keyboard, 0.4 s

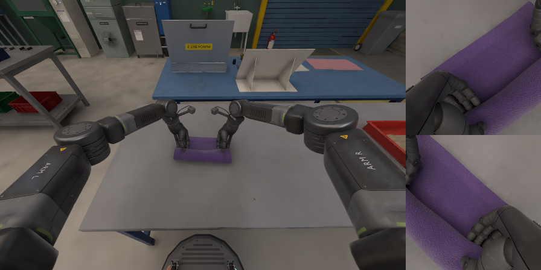R 89 569 432, -15 72 -68, -20 65 74, 25, tips 15 27 124, 21 67 125, 4 67 125, -12 67 122, -28 69 109. L -87 568 436, 15 72 -67, -19 -65 -74, 26, tips 15 -26 124, 21 -67 125, 4 -68 126, -12 -68 122, -28 -69 109. Base. Head 0 46. Camera 608, 0 73 68, 100 0 0

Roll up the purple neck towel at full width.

R> w4 i10 z9 thumb 0 -3 0 index 0 3 0 middle 0 3 0 ring 0 3 0 little 0 3 0 L> f1 w4 i10 z8 thumb 0 2 0 index 0 -3 0 middle 0 -2 0 ring 0 -3 0 little 1 -2 0
